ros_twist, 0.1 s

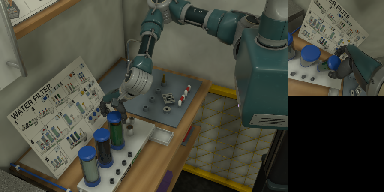R 500 -87 190, -1 0 -100, 90 -44 -1, 68, tips 15 6 124, 24 89 125, 7 89 126, -10 40 61, -21 39 55. Base. Camera 282 708 962, 10 -76 -64, -99 -12 -2

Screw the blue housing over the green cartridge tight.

twist: {linear: {x: 0.001, y: -0.004, z: -0.003}, angular: {x: 0.04, y: -0.05, z: 2.08}}
gripper: {position: 0.068}
thumb: {thumb_x: 0.000, thumb_y: 0.000, thumb_z: 0.000}
index: {index_x: 0.000, index_y: 0.000, index_z: 0.000}
middle: {middle_x: 0.000, middle_y: 0.000, middle_z: 0.000}
ring: {ring_x: 0.001, ring_y: -0.002, ring_z: 0.012}
little: {little_x: -0.003, little_y: 0.009, little_z: 0.024}
cmd_vel: {linear: {x: 0.000, y: 0.000}, angular: {z: 0.00}}
